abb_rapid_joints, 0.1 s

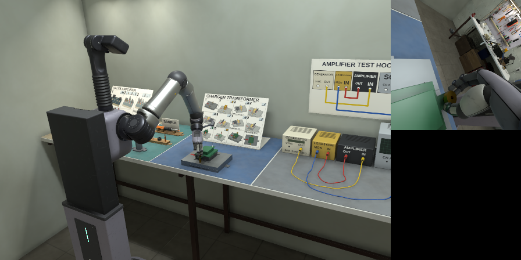R joints 130 10 6 95 -29 -72 169, 413 -233 83, 0 1 -100, -88 -48 0, 21, tips 9 21 104, 20 54 105, 5 56 105, -9 36 47. Torso joints 752. Base. Camera -867 -1021 766, 79 50 -35, 51 -86 -6
MoveAbsJ [130.0,10.1,5.9,95.5,-29.3,-72.4,169.2], vmax, fine, tool0;
g_MoveTo 21.0;
Set_thumb [9.0,21.1,104.4];
Set_index [20.3,53.8,105.1];
Set_middle [4.9,55.8,105.3];
Set_ring [-8.6,35.9,46.6];
Set_torso [751.9];
Set_base [0.0,0.0,0.0];

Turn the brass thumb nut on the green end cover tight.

MoveAbsJ [135.2,4.6,6.3,107.3,-45.3,-60.7,155.9], vmax, fine, tool0;
g_MoveTo 28.7;
Set_thumb [11.0,17.1,104.4];
Set_index [20.3,59.8,105.1];
Set_middle [4.9,60.8,105.3];
Set_ring [-8.6,34.9,47.6];
Set_base [-0.1,0.2,0.0];
